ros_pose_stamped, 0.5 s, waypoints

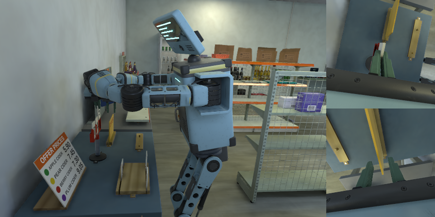R 521 -302 200, 1 0 -100, 100 1 1, 35. L 560 -60 298, 0 -49 -87, -100 0 0, 4. Base. Camera 313 1137 619, -11 -96 -26, -99 10 4
right_pose: {position: {x: 0.5205, y: -0.3020, z: 0.1997}, orientation: {x: 0.704, y: 0.710, z: 0.001, w: 0.004}}
right_gripper: {position: 0.0345}
left_pose: {position: {x: 0.5601, y: -0.0598, z: 0.2983}, orientation: {x: 0.686, y: -0.683, z: 0.177, w: 0.179}}
left_gripper: {position: 0.0039}
base: {forward: 0.0000, left: 0.0000, turn_left: 0.000}

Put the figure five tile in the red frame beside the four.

right_pose: {position: {x: 0.5207, y: -0.3019, z: 0.1999}, orientation: {x: 0.704, y: 0.710, z: 0.001, w: 0.004}}
left_pose: {position: {x: 0.5636, y: -0.0552, z: 0.2924}, orientation: {x: 0.691, y: -0.686, z: 0.160, w: 0.161}}
left_gripper: {position: 0.0000}
